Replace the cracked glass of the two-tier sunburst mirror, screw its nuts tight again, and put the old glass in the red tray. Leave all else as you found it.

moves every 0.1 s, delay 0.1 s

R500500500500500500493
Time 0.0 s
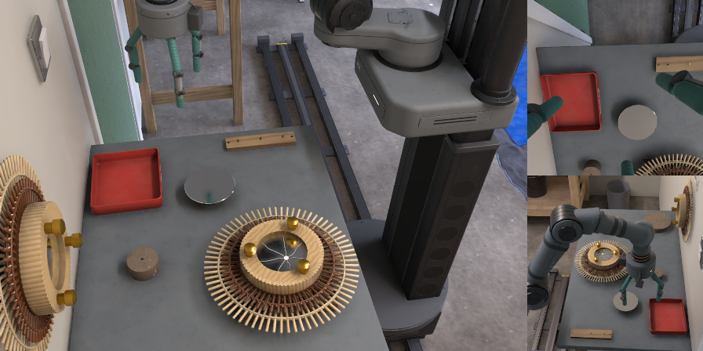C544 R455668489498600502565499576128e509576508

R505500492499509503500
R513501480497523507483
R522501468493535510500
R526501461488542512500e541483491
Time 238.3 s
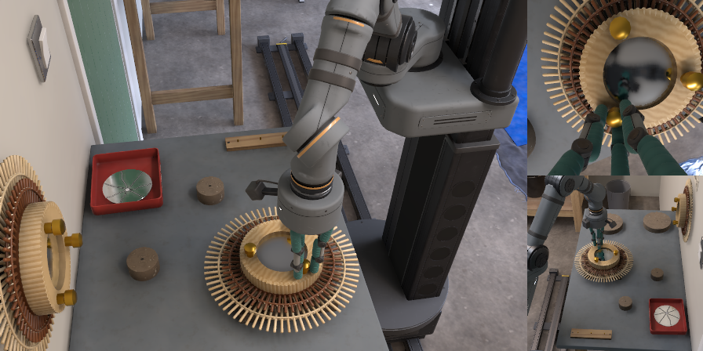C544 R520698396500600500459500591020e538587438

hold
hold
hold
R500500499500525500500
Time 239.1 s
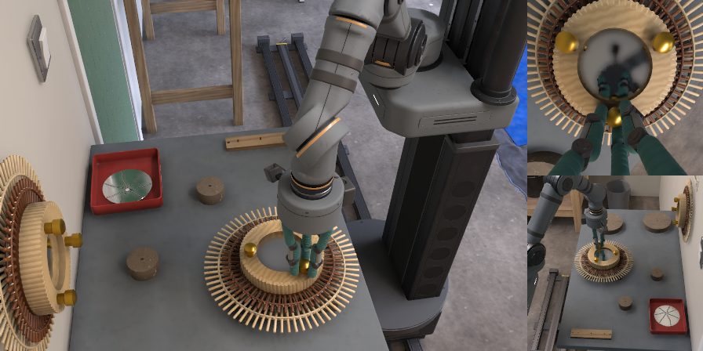C544 R520698396500600500526500596020e540586437

R500500500500558500500
R500500500500559500500
R500500500500559500500
R500500500500559500500
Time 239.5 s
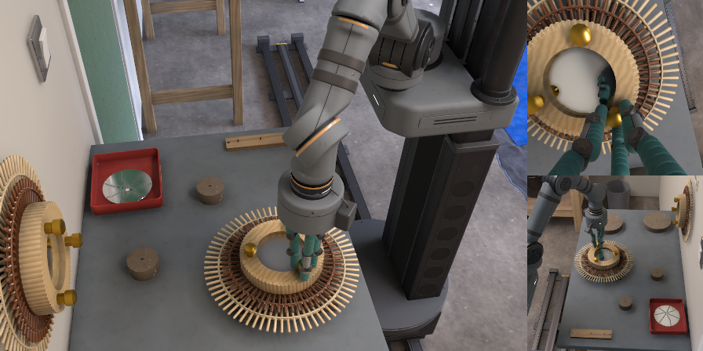C544 R520698396500600500586500551020e541586436

R500500500500558500500
R500500500500558500500
R500500500500559500500e508502498
R500500500500560500500
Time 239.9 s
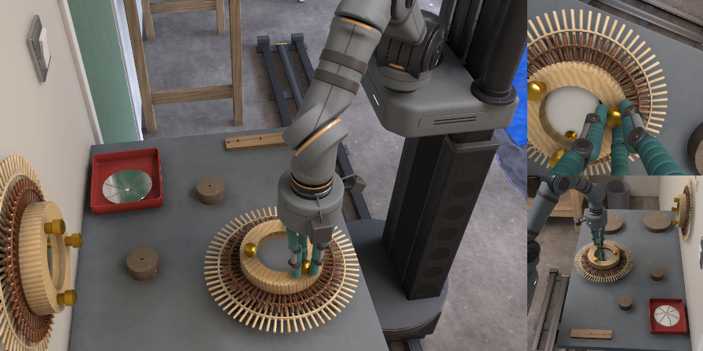C544 R520698396500600500590500457020e543587436

R500500500500558500500
R500500500500559500500
R500500500500559500500
R500500500500559500500
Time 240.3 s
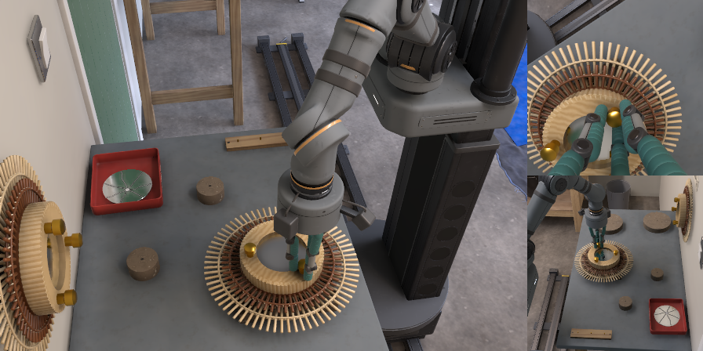C544 R520698396500600500524500403020e546588435

R500500500500559500500
R500500500500558500500
R500500500500558500500
R500500500500559500500
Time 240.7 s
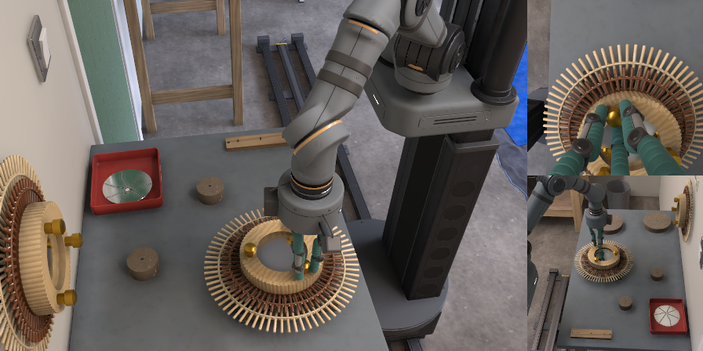C544 R520698396500600500450500413020e548589435

R500500500500559500500e507506500
R500500500500559500500
R500500500500554500510
R500500500500534500507
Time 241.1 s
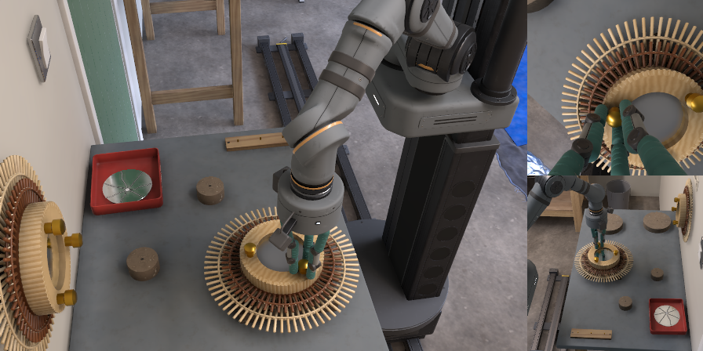C544 R520698396500600500400500493020e550591435

R500500500500513500500
hold
hold
hold
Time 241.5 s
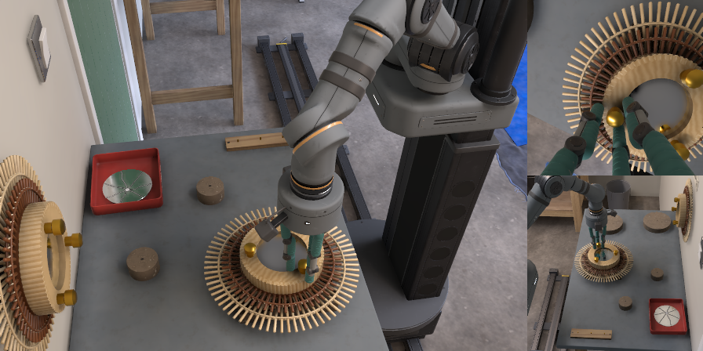C544 R520698396500600500401500514030e550592435

hold
hold
R500500500500475500500
R500500500500451500500
R500500500500442500500
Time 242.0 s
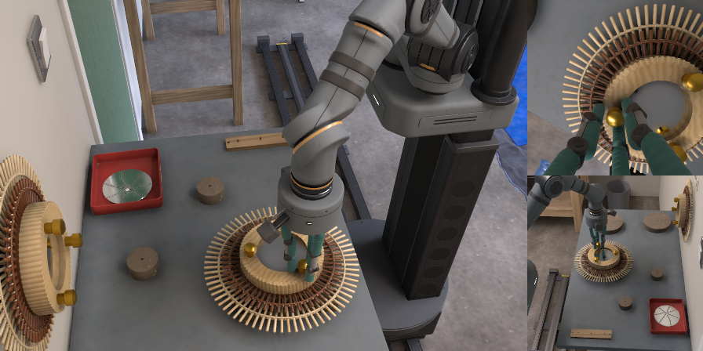C544 R520698396500600500400500500028e550591434

R500500500500442500500
R500500500500441500500
R500500500500441500500
R500500500500442500500
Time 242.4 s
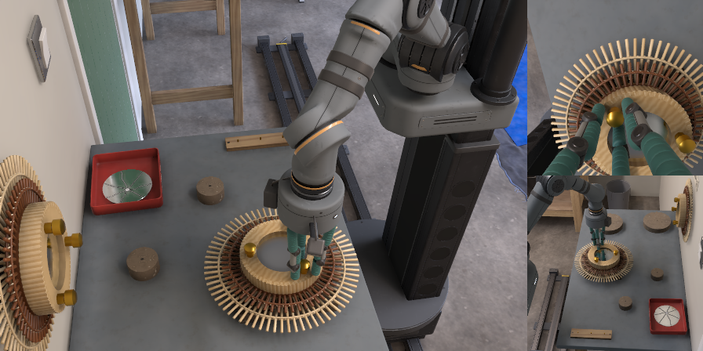C544 R520698396500600500436500423028e548589435

R500500500500442499500
R500500500500441499500
R500500500500442500500e498498501
R500500500500441500500
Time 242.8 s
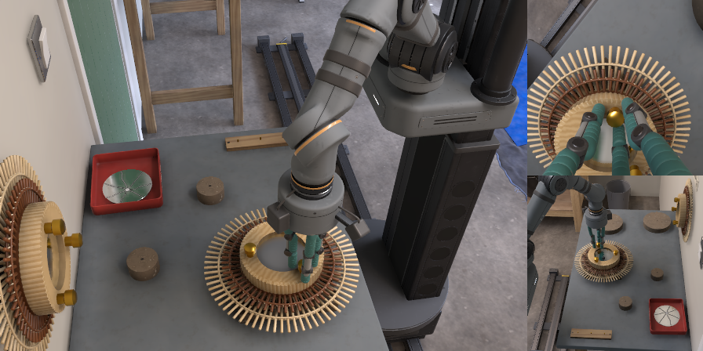C544 R520698396500600500507500400028e546588435

R501500500500441500500
R500500500500441500500
R499500500500441500500
R500500500500442500500
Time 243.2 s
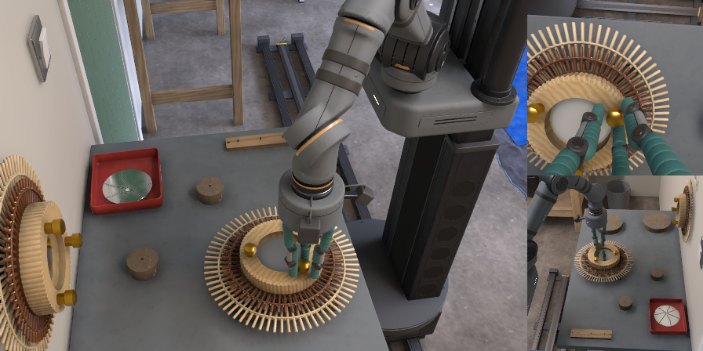C544 R520698396500600500587500451028e544587435

R500500500500441500500
R500500500501441500500
R500500500501441500500
R500500500500441499500
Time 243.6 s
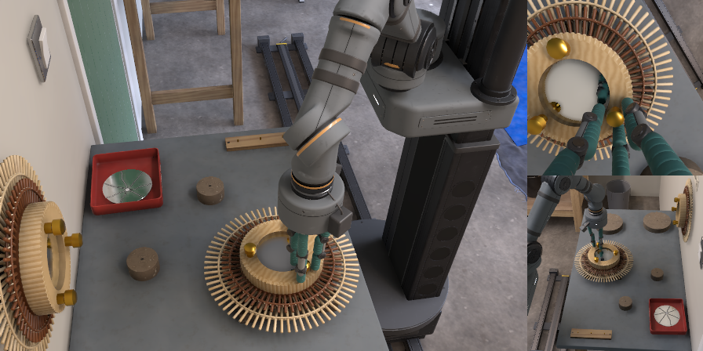C544 R520698396500600500597501525028e542586436

R500500500500442499500e497500501
R500500500500441500500
R501500500500441500500
R500500500500441500500
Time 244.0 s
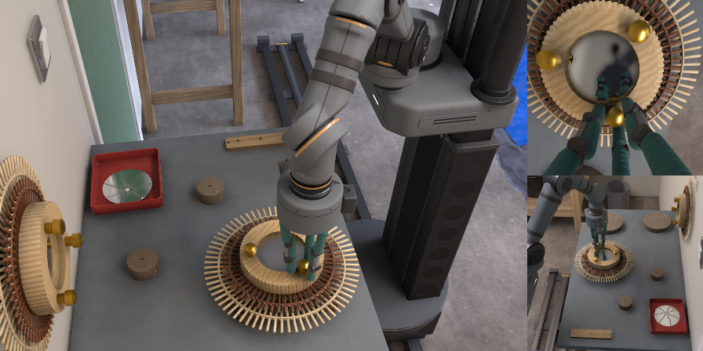C544 R520698396500600500533500595028e540586437

R499500500500446500486
R500500500500466500500
R500500500500488500500
hold
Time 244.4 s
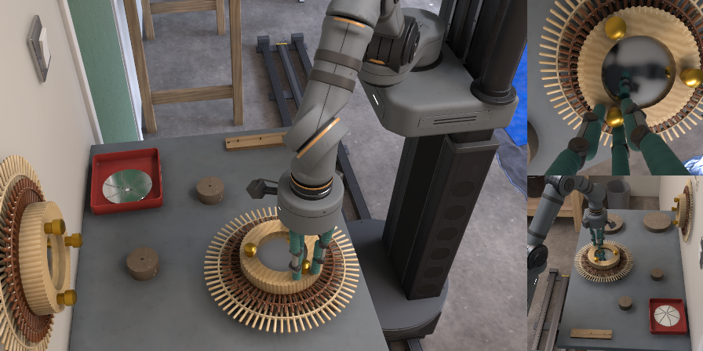C544 R520698396500600500464500593026e539587438

hold
hold
hold
R500500500500500500490
hold
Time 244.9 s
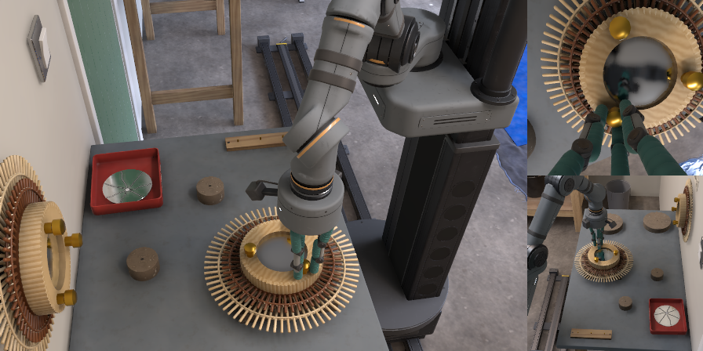C544 R520698396500600500460500592020e538587438

hold
hold
hold
R500500500500524500500
R500500500500549500500
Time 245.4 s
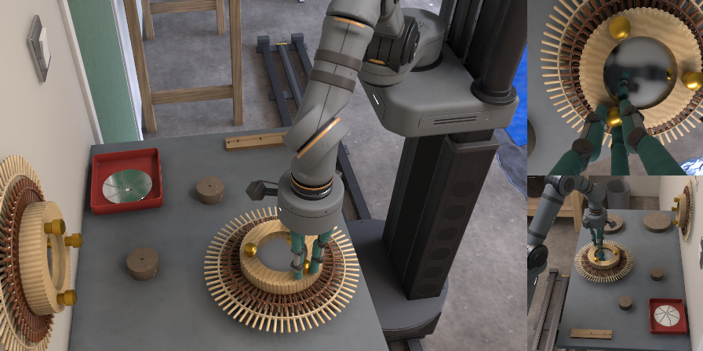C544 R520698396500600500464500593020e538587438

R500500500500558500500
R500500500500559500500
R500500500500558500500
R500500500500559500500e508500497
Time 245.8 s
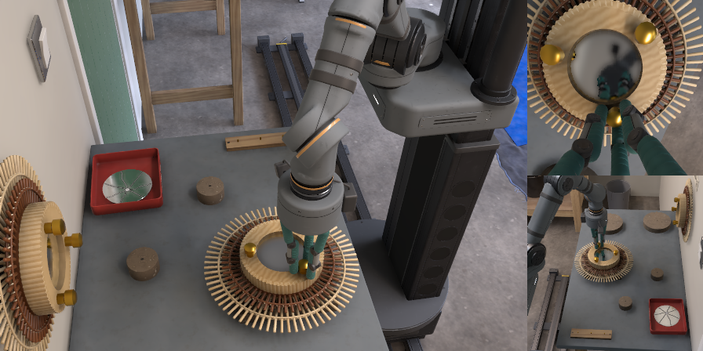C544 R520698396500600500547500588020e540586437

R500500500500558500500
R500500500500558500500
R500500500500559500500
R500500500500559500500
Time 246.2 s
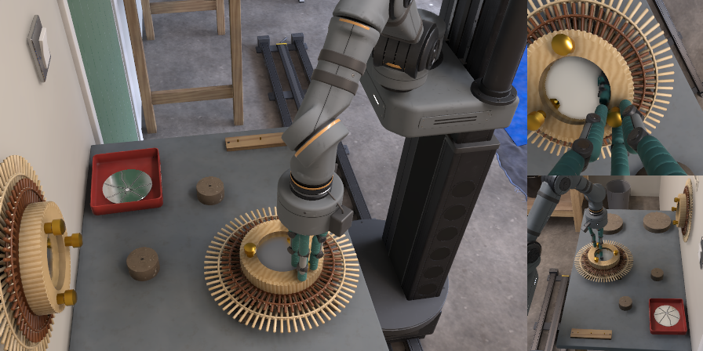C544 R520698396500600500598500521020e542587436

R500500500500558500500
R500500500500559500500
R500500500500559500500
R500500500500559500500
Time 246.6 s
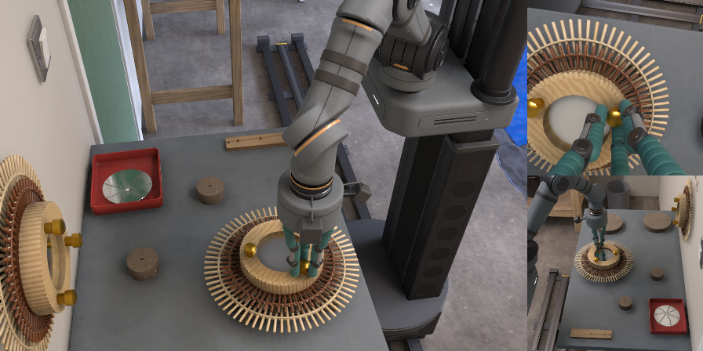C544 R520698396500600500579500438020e544587435

R500500500500559500500
R500500500500558500500
R500500500500559500500
R500500500500559500500e508505500
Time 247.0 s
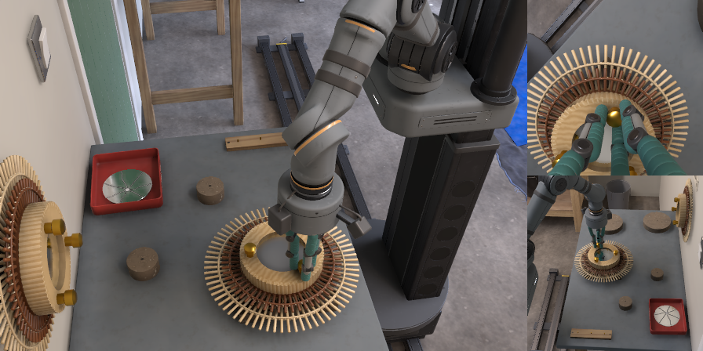C544 R520698396500600500503500400020e546588435

R500500500500559500500
R500500500500558500500
R500500500500559500500
R500500500500559500500
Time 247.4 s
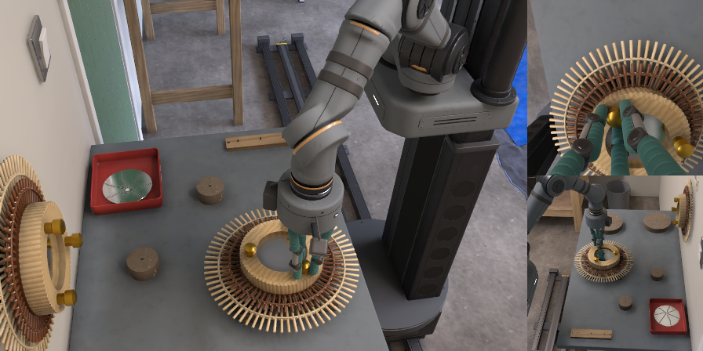C544 R520698396500600500425500434020e548590435

R500500500500559500500
R500500500500555500500
R500500500500535500500
R501500500500513500500
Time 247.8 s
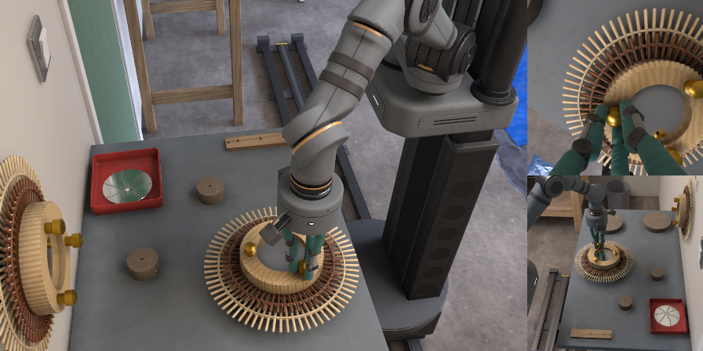C544 R520698396500600500400500509020e550591435

hold
hold
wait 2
R501500500500512500500
R501500500500521500500
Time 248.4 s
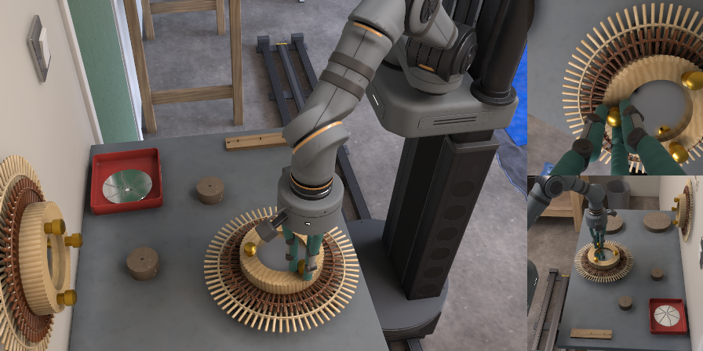C544 R520698396500600500401500513020e550591435

R501500500500516500500
R501500500500507500500
hold
hold
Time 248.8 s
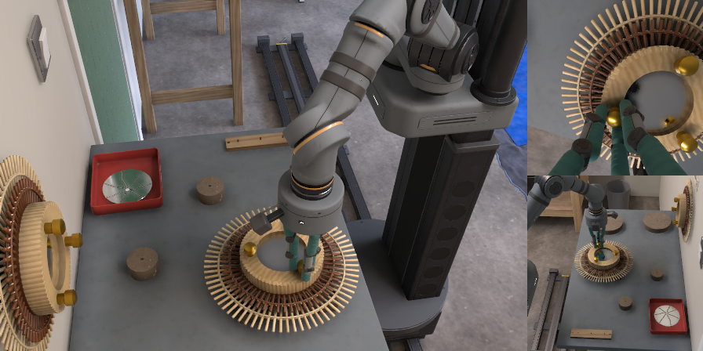C544 R520698396500600500405500532020e551592435

R501500501500501500514
hold
R500500500
hold
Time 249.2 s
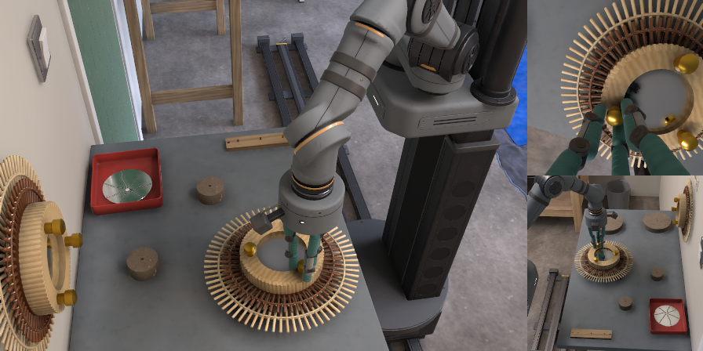C544 R520698396500600500406500533028e551592435

hold
hold
R500494500
R500484500
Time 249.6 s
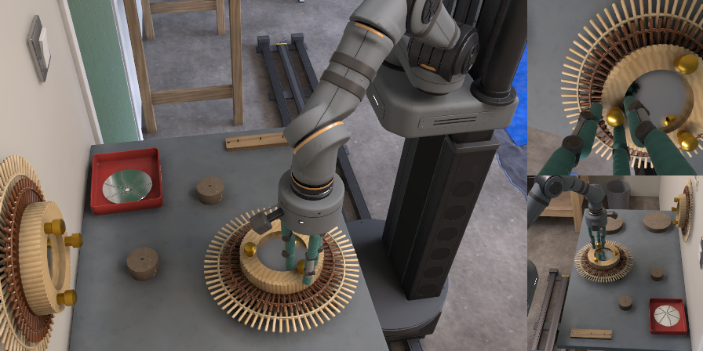C544 R520698396500600500406500533034e551592435

R498478508500489500500
R496478523500470500500
R494484536500455499500
R493491544501449499500
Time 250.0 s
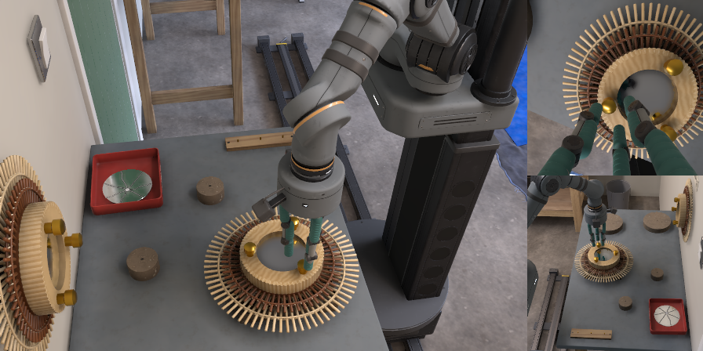C544 R519690400499600500401499514034e552586440

R493497544501453500500
R494500538501462500500
R496502526501475500500e499495512
R498504512e500501503
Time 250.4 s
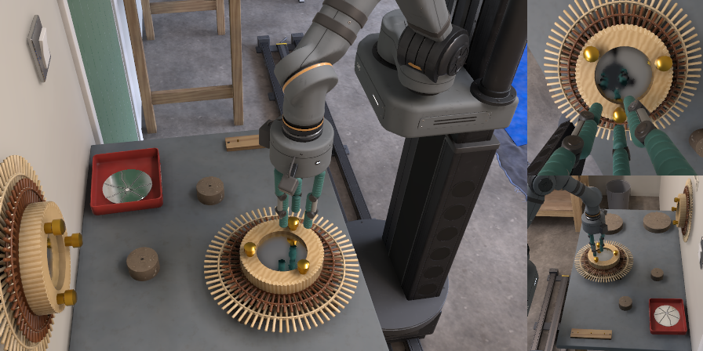C544 R517688416500600499411499454034e551578450

R500505502501498500500
hold
hold
hold
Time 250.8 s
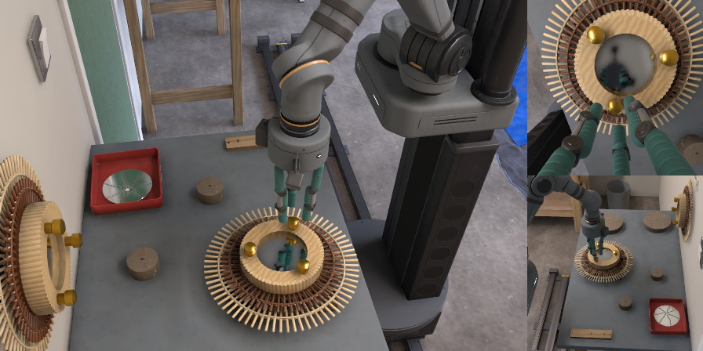C544 R516689421500600500419500441034e551578451

hold
R500509500500500500497
R500518500
R501521500
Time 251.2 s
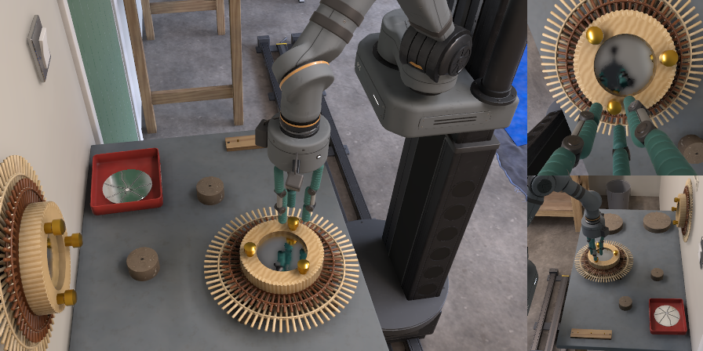C544 R516691421500600500419500441033e551579451

R501517499
R501510500
hold
hold
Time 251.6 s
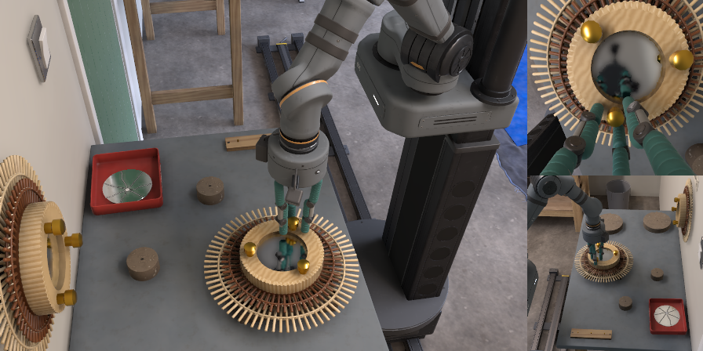C544 R516698421500600500419500441031e548582448

R500499500500500500479
hold
hold
hold
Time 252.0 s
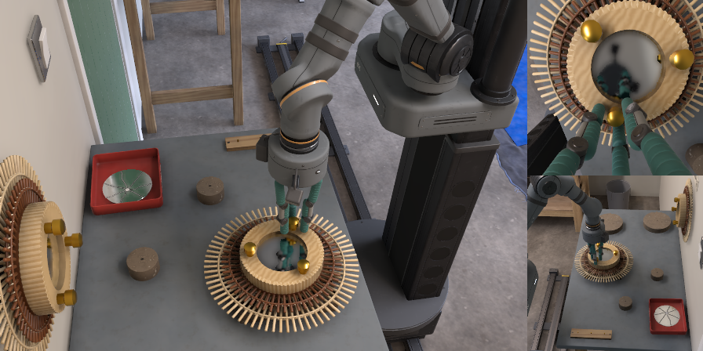C544 R516698421500600500419500441024e548582448

hold
hold
hold
hold
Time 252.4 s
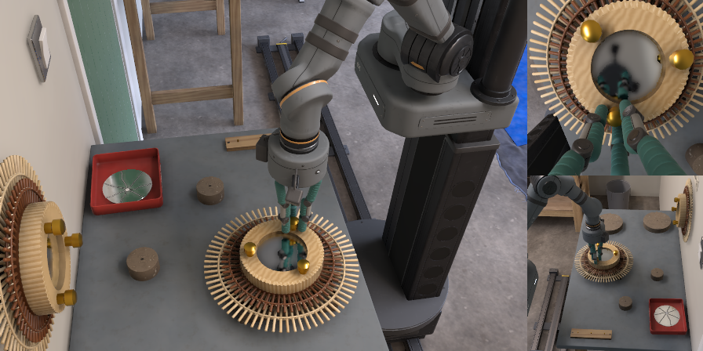C544 R516698421500600500419500441020e548582448

R499500500500510500500
R499500500500519500500
R500500500500515500500
R500500500500507500500
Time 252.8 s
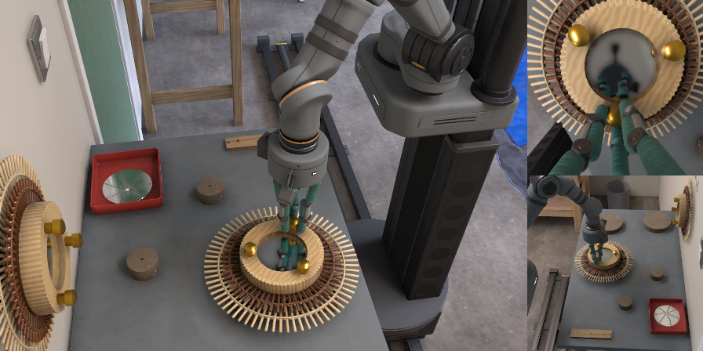C544 R516698421500600500411500455020e548582448

hold
hold
R500500500500501500514
hold
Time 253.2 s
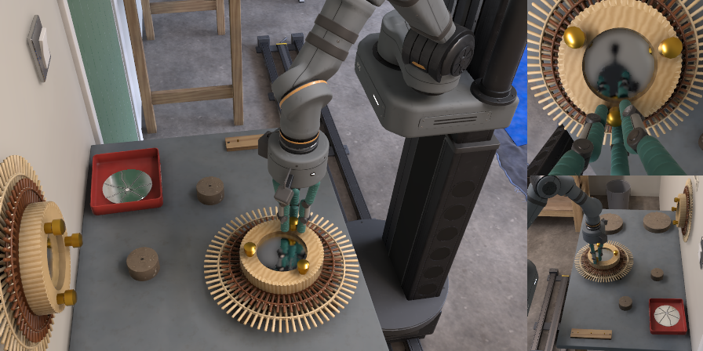C544 R516698421500600500410500457020e548582448

hold
hold
R500498500
R500489500
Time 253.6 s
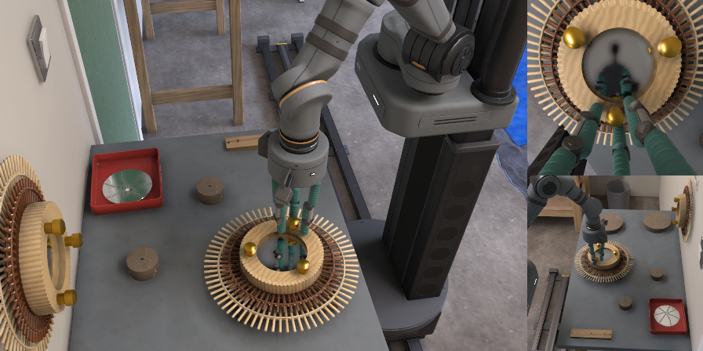C544 R516698421500600500409500458034e548582448

R498480498500499500500
R487479490500496500500
R475482481500494500500
R467490474500492499500
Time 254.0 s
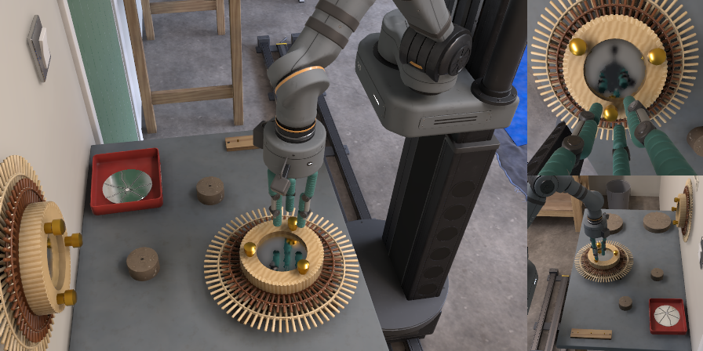C544 R513690418499600500411500454034e549580449

R464496471500492500500
R468500474500493500500
R475501479499495500500
R486503488
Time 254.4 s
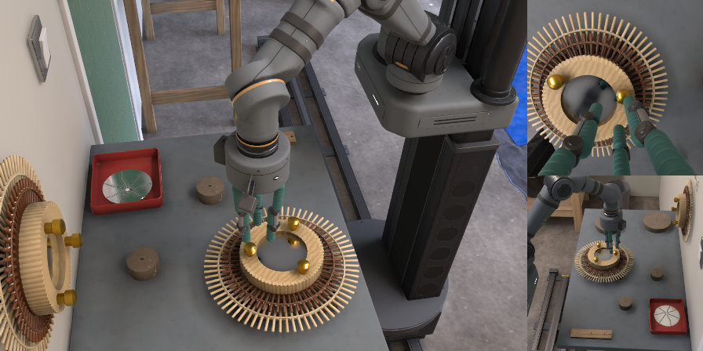C544 R499688407500600501416501445034e538587444

R495505496
hold
hold
hold
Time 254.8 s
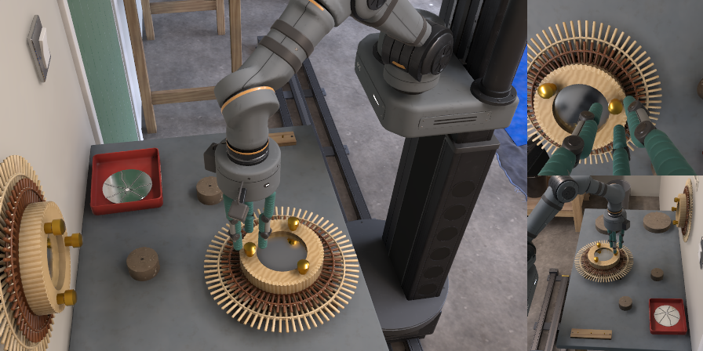C544 R496689406500600500417500444034e534590442

hold
R500509500
R500518500
R500521500
R500517501
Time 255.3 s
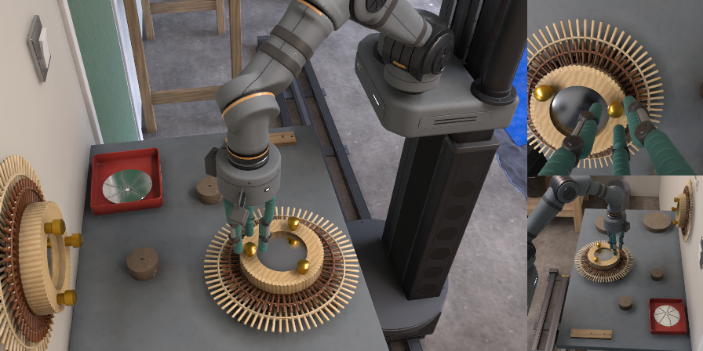C544 R496693406500600500417500444034e534591441

R500510501
hold
hold
R500500500500499500476
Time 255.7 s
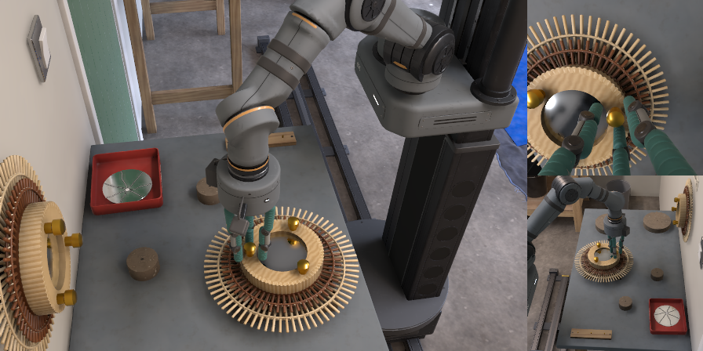C544 R496698406500600500417500444034e533593440

R500500500
R500500500500500500500
hold
hold
